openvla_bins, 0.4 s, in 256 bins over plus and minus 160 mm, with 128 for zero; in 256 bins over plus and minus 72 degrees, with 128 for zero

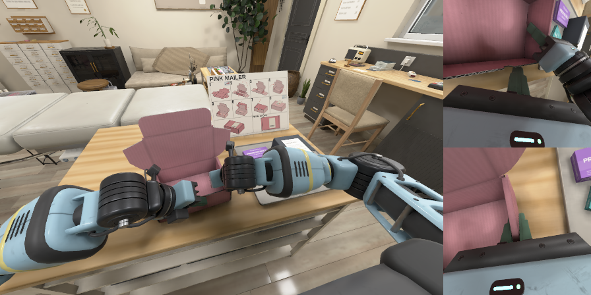R 1 108 536, -20 24 95, 95 -20 25, 10. L -55 153 417, 54 31 79, 79 -52 -33, 0. Base. Head -14 41. Camera 457, 0 -76 -65

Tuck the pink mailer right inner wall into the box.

129 131 131 128 130 128 33 128 128 128 128 128 128 0 128 128 128 128 128
